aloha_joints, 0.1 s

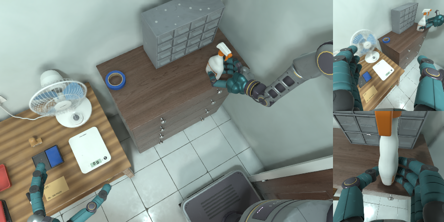R joints -1 71 -24 105 164 56 -86, 857 -229 915, 84 11 -53, 14 -99 0, 51, tips 0 -41 231, 37 41 234, 0 39 235, -37 35 234. L joints 68 39 11 87 54 66 -55, 627 628 1185, 70 -58 -41, -67 -73 -12, 202, tips 0 120 232, 37 -117 234, 0 -117 234, -37 -117 234. Torso joints 292. Camera 434 400 2095, 28 -21 -94, -49 -87 4
[1.188, 0.685, 0.185, 1.523, 0.938, 1.157, -0.961, 1.00, 0.000, 0.120, 0.232, 0.037, -0.117, 0.234, 0.000, -0.117, 0.234, -0.037, -0.117, 0.234, -0.024, 1.246, -0.421, 1.828, 2.858, 0.976, -1.501, 0.25, 0.000, -0.041, 0.231, 0.037, 0.041, 0.234, 0.000, 0.039, 0.235, -0.037, 0.035, 0.234, 0.292]

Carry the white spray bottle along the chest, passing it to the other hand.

[1.135, 0.656, 0.184, 1.556, 0.907, 1.106, -0.959, 0.94, 0.000, 0.109, 0.232, 0.037, -0.106, 0.235, 0.000, -0.106, 0.235, -0.037, -0.106, 0.235, -0.052, 1.188, -0.426, 1.877, 2.839, 0.960, -1.498, 0.18, 0.000, -0.020, 0.226, 0.037, 0.031, 0.233, 0.000, 0.028, 0.232, -0.037, 0.025, 0.231, 0.292]
